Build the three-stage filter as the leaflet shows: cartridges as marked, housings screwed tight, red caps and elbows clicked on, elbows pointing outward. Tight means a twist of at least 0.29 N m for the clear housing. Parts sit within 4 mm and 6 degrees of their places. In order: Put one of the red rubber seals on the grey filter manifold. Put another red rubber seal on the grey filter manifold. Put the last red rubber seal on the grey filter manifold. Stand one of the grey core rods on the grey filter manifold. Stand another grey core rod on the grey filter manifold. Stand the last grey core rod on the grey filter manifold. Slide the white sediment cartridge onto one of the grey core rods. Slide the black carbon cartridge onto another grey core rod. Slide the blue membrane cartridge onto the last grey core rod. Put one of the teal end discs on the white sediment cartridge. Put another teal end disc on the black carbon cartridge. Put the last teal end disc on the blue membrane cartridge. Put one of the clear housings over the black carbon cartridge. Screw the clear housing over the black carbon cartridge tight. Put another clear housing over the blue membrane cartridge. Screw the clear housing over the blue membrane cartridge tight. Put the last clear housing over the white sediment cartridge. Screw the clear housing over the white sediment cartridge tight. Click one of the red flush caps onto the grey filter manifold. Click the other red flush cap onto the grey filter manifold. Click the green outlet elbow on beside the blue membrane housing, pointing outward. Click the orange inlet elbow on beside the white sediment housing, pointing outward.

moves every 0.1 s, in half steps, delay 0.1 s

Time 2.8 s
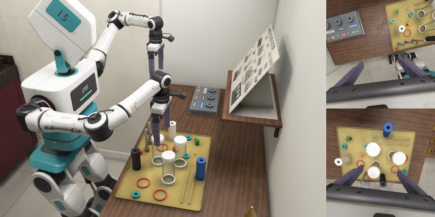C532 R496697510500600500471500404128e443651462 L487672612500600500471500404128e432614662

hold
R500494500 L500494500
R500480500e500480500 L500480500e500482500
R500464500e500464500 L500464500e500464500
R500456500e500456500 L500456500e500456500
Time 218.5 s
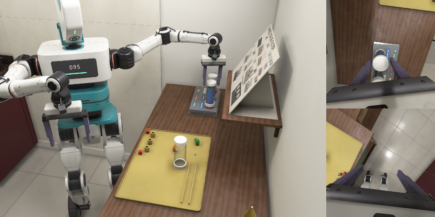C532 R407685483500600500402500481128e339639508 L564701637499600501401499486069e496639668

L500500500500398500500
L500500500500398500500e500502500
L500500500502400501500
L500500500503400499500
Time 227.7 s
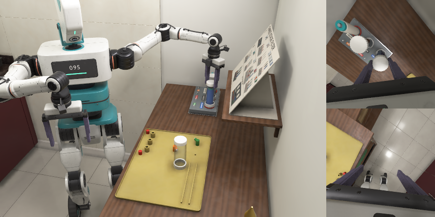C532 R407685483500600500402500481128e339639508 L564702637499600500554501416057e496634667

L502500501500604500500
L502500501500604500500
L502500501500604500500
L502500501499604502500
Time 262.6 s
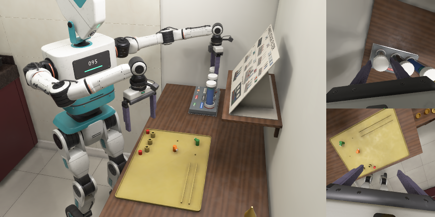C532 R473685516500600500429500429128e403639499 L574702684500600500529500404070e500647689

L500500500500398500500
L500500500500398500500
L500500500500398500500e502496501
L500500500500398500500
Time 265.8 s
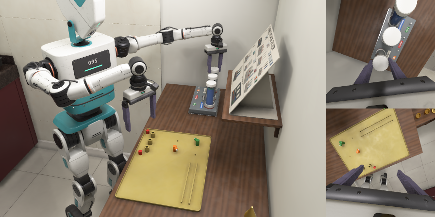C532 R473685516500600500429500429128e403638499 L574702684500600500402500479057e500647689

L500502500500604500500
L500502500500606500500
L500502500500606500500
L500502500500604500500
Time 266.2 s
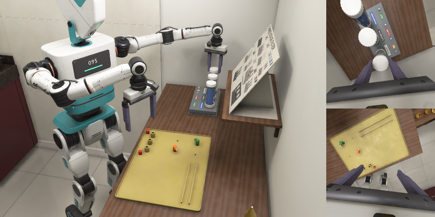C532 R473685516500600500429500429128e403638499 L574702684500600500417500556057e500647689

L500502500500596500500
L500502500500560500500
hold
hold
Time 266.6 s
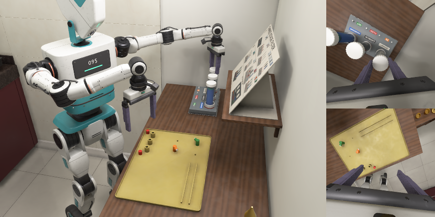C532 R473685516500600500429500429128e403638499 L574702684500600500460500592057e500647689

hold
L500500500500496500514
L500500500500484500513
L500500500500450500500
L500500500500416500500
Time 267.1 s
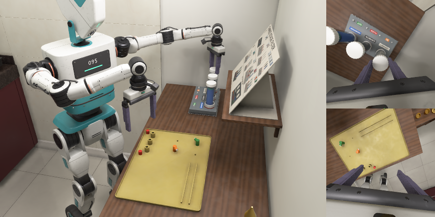C532 R473685516500600500429500429128e403638499 L574702684500600500455500590057e500647689

L500500500500402500500
L500500500500400500500
L500500500500400500500
L500500500500400500500
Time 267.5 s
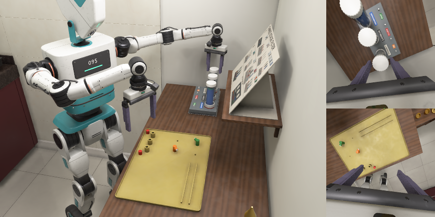C532 R473685516500600500429500429128e403638499 L574702684500600500408500540070e500647689

L500500500499400502500
L500500500499402502500
L501500498500402500500
L500500500500400500500
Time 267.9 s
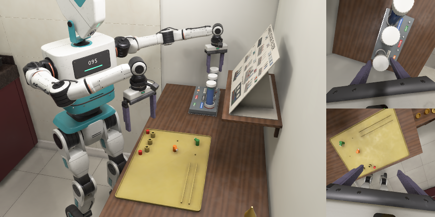C532 R473685516500600500429500429128e403638499 L574702684500600500406500465070e500647688

L499500502500400500500
L500500500500400500500
L500500500500400500500
L500500500500400500500
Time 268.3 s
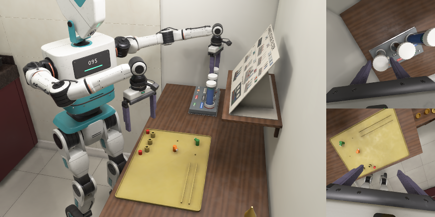C532 R473685516500600500429500429128e403638499 L574702684500600500457500410070e500648689

L500500500500400500500
L500500500500402500500
L500500500499402502500
L500500500499400502500
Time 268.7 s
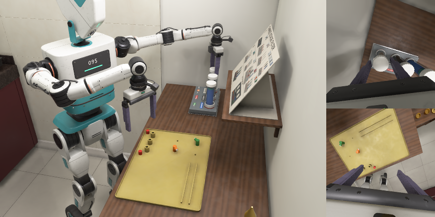C532 R473685516500600500429500429128e403638499 L574702684500600500531500405070e500648689

L500500500500400500500
L498502499500400500500e497494505
L498500499500400500500
L500500500500402500500
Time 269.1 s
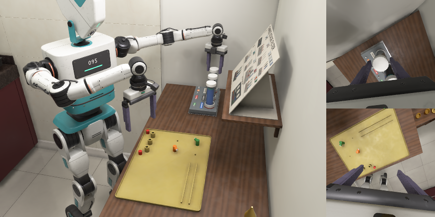C532 R473685516500600500429500429128e403638499 L574703684500600500589500454070e500648688

L500500500500402500500
L500500500500406500482
L500500500500436500500
L500500500500478500500
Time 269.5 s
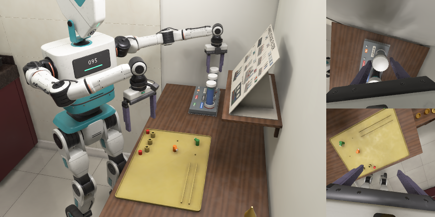C532 R473685516500600500429500429128e403638499 L574703684500600500597500526070e500648688

L502500501500534500500
L502500501500582500500
L500500500500600500500
L500500500500604500493
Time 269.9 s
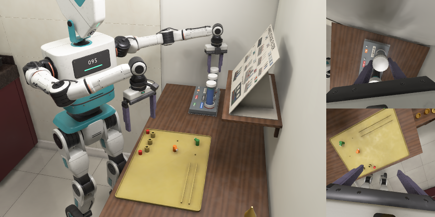C532 R473685516500600500429500429128e403638499 L574703684500600500600500507057e500648688

L500500500500604500500
L500500500500602500500
L500500500500602500504
L500500500498604499500
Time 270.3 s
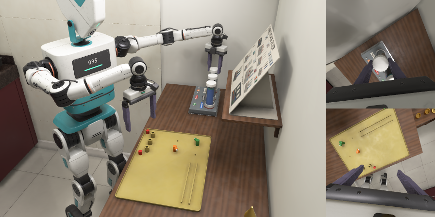C532 R473685516500600500429500429128e403638499 L574703684500600500575500434057e500648688

L500500500498604499500
L500500500498602499500
L500500500498602499500
L500500500500602500500
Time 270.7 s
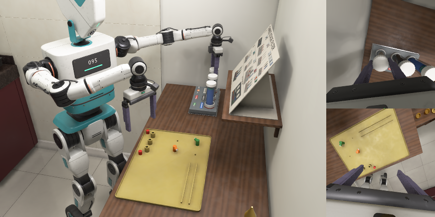C532 R473685516500600500429500429128e403638499 L574703684500600500506500400057e500648689

L500500500500602500500
L500500500499602502500
L500500500499602502500
Re499500502 L500500500498604499500e499492502
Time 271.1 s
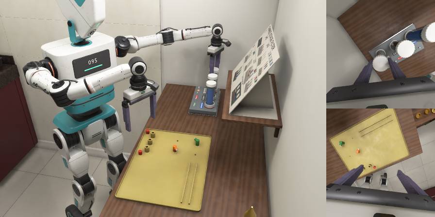C532 R473685516500600500429500429128e403638499 L574703684500600501434500425057e500648688

L500500500497604501500
L500500500499598502500
L500500500500580500500
L501500503500562500500
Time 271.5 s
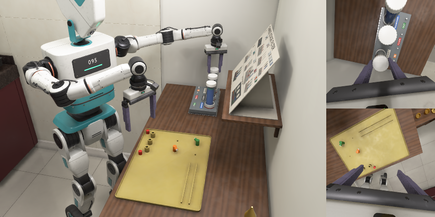C532 R473685516500600500429500429128e403638499 L574703684500600500400500501057e500647689

L502500501500554500500
L502500501500552500500
L502500501500552500500
L502500501502548501500
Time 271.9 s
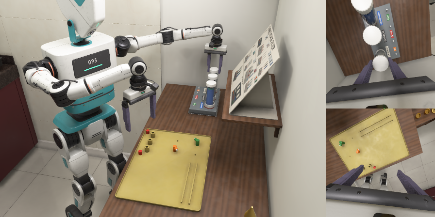C532 R473685516500600500429500429128e403638499 L574703684500600500409500542057e500647689

L502500501502530501500
hold
hold
L500500500502520501500
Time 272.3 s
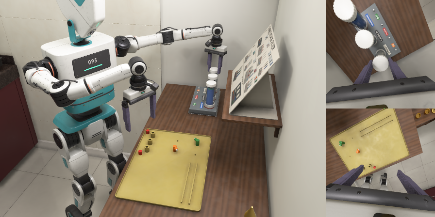C532 R473685516500600500429500429128e403638499 L574703684500600499418500558057e500647689

L500500500502540501500
L500500500500546500500
L500500500500546500500
L500500500500546500500
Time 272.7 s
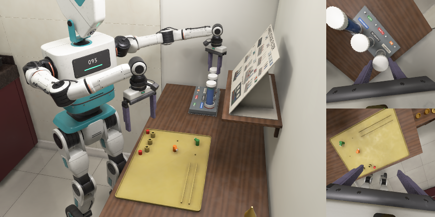C532 R473685516500600500429500429128e403638499 L574703684500600500438500578057e500647689

L500500500500544500500
L500500500500528500500
hold
hold
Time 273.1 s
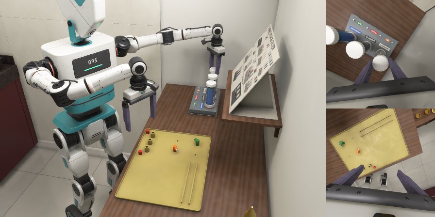C532 R473685516500600500429500429128e403638499 L574703684500600500457500590057e500647689

L500500500500504500514
L500500500500504500512
hold
hold
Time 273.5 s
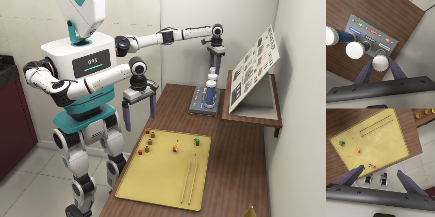C532 R473685516500600500429500429128e403638499 L574703684500600500458500591069e500647689

L500496500
L498480499
L497460496500502500500
L490438480500504500500
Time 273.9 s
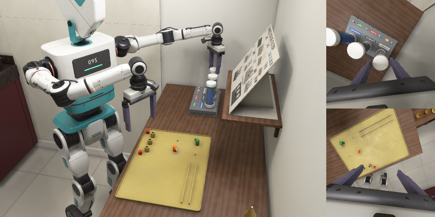C532 R473685516500600500429500429128e403638499 L574700684500600500459500591069e500647688

L480428458500506500500
L466444436502510501500
L454468419502514501461
L447492411500514500500
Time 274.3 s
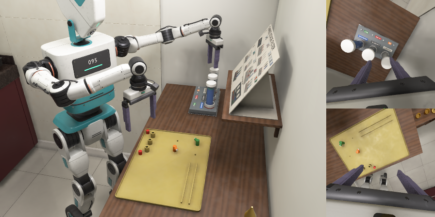C532 R473685516500600500429500429128e403638499 L568687673500600501465500594069e500646689

L443510409497514501500
L440522410498514504500
L440526410498514504500
L439530412497516501500
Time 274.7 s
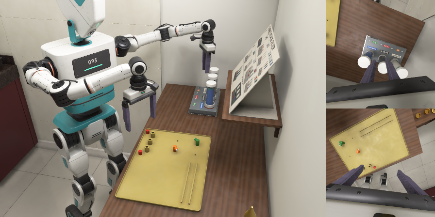C532 R473685516500600500429500429128e403638499 L555689653501600501476499597030e496643693

L436532415497516501500
L435532417496514503500
L435532417498514504500
L433532420499514502500
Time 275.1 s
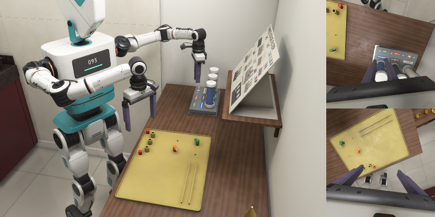C532 R473685516500600500429500429128e403638499 L541695635501600501487500599030e496644693

L431530421497514501500
L428528422497516501500
L427530424499516502500e525530461
L428530427499514502500e526530455
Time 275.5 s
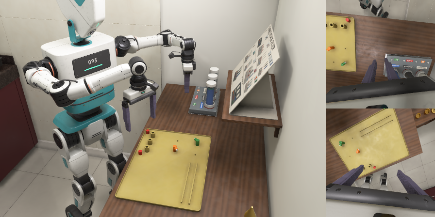C532 R473685516500600500429500429128e403638499 L524703615501600501500499600030e502651685

L427530429499514502500e525534450
L424530431499514502500e524536447
L422528431499514502500e524538438
L420530434499514502500e520546430
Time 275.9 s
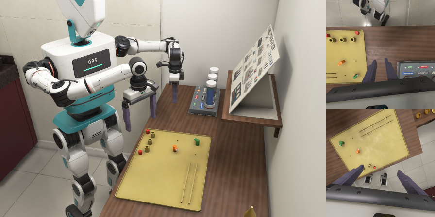C532 R473685516500600500429500429128e403638499 L509709602500600500510500600030e506657676

L421534437499516502500e515544430
L420538439500514500500e515530430
L421542441498514499500e510528427
L426550446497514501500e500536429
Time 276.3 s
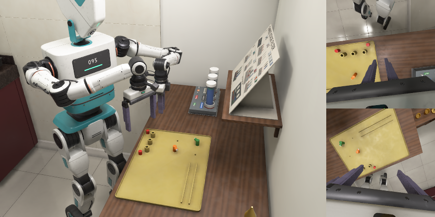C532 R473685516500600500429500429128e403638499 L489718586501600500522499597030e511668656

L432556453499512502500
L445558466500508500500
L463558476500506500500
L482548487
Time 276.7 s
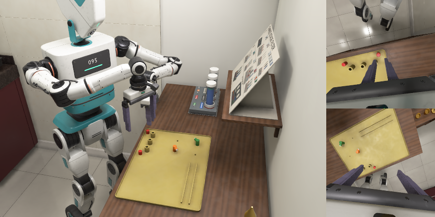C532 R473685516500600500429500429128e403638499 L478729579500600501529499596030e509675646

L494532495
L500516500497500501500
hold
hold
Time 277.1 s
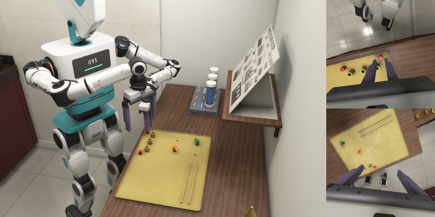C532 R473685516500600500429500429128e403638499 L476735578500600500530500596030e507678645

hold
L499512502e500514500
L498524504
L498528504
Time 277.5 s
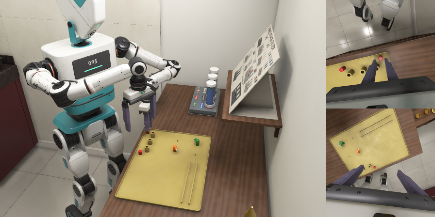C532 R473686516500600500429500429128e403639499 L476737578500600500530500596030e507679645

L499528502
L500524500
L500516500
L498508499
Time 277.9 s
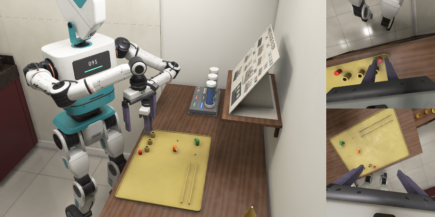C532 R473685516500600500429500429128e403639499 L476743578500600500530500596030e506682647

hold
hold
L500500500500500500470
hold
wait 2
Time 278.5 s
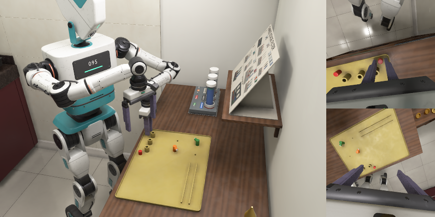C532 R473685516500600500429500429128e403639499 L476743578500600500530500596022e506682647

hold
hold
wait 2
L502480501
L507458503
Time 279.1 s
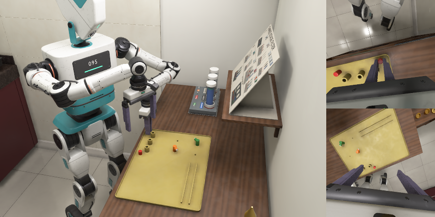C532 R473685516500600500429500429128e403639499 L476743578500600500530500596018e506682647

L526442514500498500500
L549436527
L569444541500496500500
L580458551
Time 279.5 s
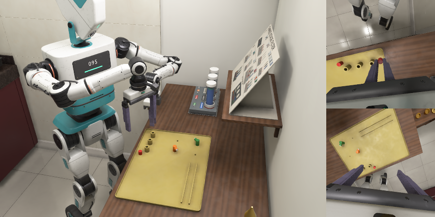C532 R473685516500600500429500429128e403639499 L486729584500600499528501596018e509673655

L584472557500496500500
L584478561500494500500
L583484567
L581488568503496499500
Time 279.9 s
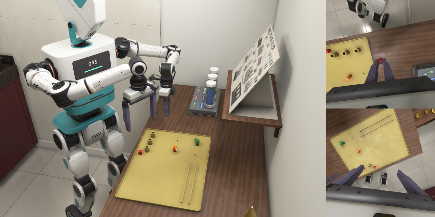C532 R473685516500600500429500429128e403639499 L502724595500600499525501597018e508665668

L576490573503494499500
L575490577501494498500
L571490579
L568490582500496500500
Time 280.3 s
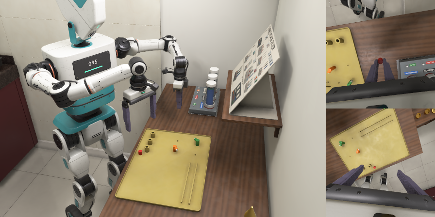C532 R473685516500600500429500429128e403639499 L520721612500600500521500598018e503656683

L564492585500494500500
L561494588501494498500
L557496591501496498500
L552502593500496500500
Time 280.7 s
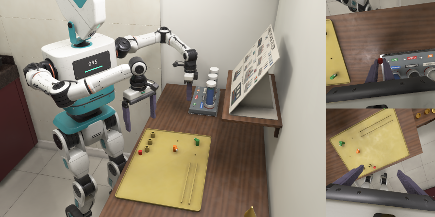C532 R473685516500600500429500429128e403639499 L535720634500600499518500598018e494644696

L547512593502494501500
L542522590
L531536572501498498500
L521544550501498498500
